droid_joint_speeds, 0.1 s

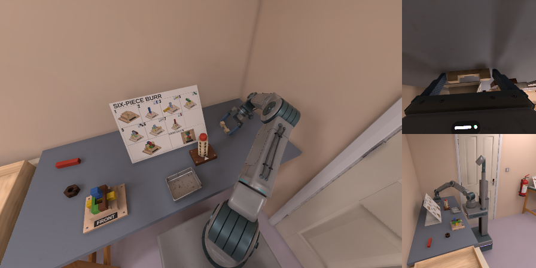R joints 57 63 32 64 9 83 -124, 562 -282 16, 5 71 -71, -100 7 0, 110. Torso joints 462. Base. Camera -2 119 635, 65 -27 -71, -39 -92 0

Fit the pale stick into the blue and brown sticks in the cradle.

[0.00, 0.00, 0.00, -0.01, 0.00, 0.01, 0.00, 0.41, 0.000, 0.000, 0.000, 0.00]
